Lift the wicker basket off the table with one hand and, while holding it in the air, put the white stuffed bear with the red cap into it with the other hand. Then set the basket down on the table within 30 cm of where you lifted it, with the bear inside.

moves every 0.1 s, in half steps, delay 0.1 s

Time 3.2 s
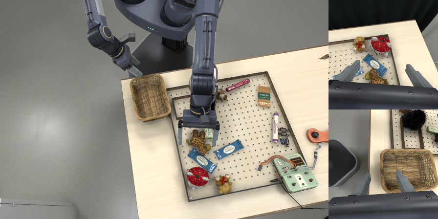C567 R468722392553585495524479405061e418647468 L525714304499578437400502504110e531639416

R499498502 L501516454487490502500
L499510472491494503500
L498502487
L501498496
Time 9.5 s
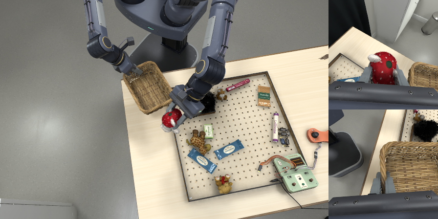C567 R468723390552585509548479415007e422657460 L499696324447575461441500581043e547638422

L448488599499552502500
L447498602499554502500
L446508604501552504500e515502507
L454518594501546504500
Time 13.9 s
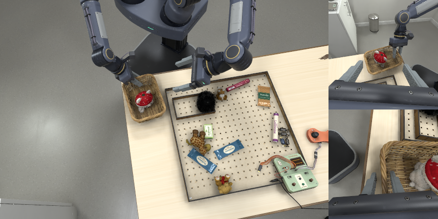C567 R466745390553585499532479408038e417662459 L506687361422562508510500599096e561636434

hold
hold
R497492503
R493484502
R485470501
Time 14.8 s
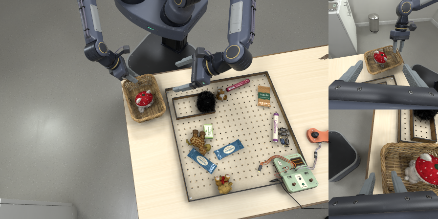C567 R461736390553585499532479408038e415658462 L506687361422562508510500599096e561636434

R461422504
R461424504
R465432503
R476450503
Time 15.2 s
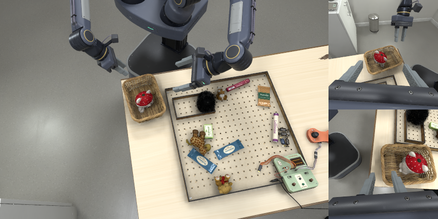C567 R453720390553585499532479408038e412652466 L506687361422562508510500599096e561636434

R485468501
R493484502
hold
hold
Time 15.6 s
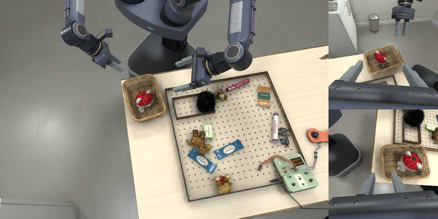C567 R449713390553585499532479408038e412650468 L506687361422562508510500599096e561636433

hold
hold
hold
hold
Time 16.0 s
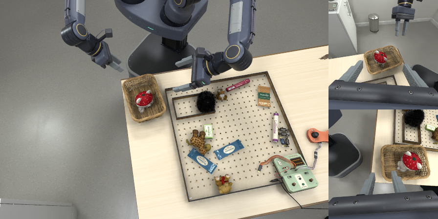C567 R449713390553585499532479408038e412650468 L506687361422562508510500599096e561636434

hold
hold
hold
hold
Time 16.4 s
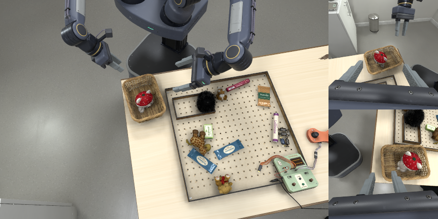C567 R449713390553585499532479408038e412650468 L506687361422562508510500599096e561636434

done
